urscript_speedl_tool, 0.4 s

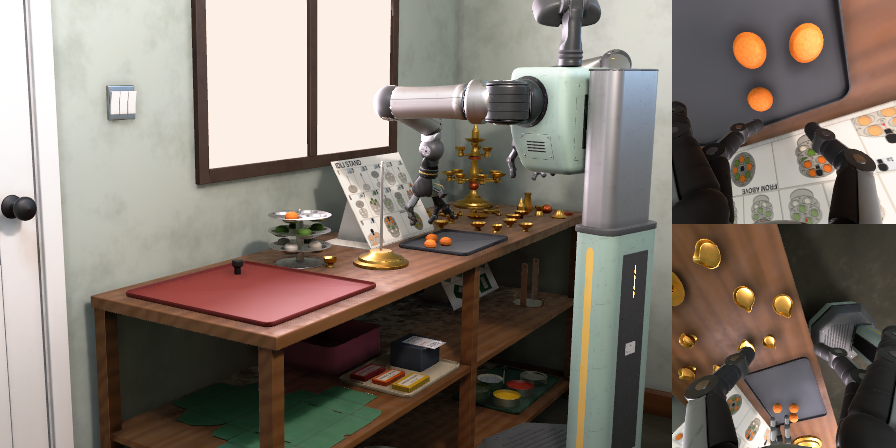R 644 331 2879, 1 100 0, 64 -1 -77, 69, tips 0 -44 145, 23 102 129, 0 43 146, -23 100 131. L 277 453 2658, -9 98 18, -90 0 -44, 48, tips 0 34 145, 23 -102 129, 0 -32 147, -23 -103 129. Base. Camera 532, 0 17 98, 100 0 0

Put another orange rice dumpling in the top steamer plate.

speedl(in_tool([0.000, 0.000, 0.000, 0.00, 0.00, 0.00]), a=5) # right
rq_move(115) # right
set_thumb([0.000, 0.000, 0.000]) # right
set_index([0.000, 0.000, 0.000]) # right
set_middle([0.000, 0.000, 0.000]) # right
set_ring([0.000, 0.000, 0.000]) # right
speedl(in_tool([0.019, -0.076, 0.060, -0.02, -0.01, -0.11]), a=5) # left
rq_move(158) # left
set_thumb([0.000, 0.000, 0.000]) # left
set_index([0.000, 0.000, 0.000]) # left
set_middle([0.000, 0.000, 0.000]) # left
set_ring([0.000, 0.000, 0.000]) # left
set_base([0.000, 0.000, 0.000])
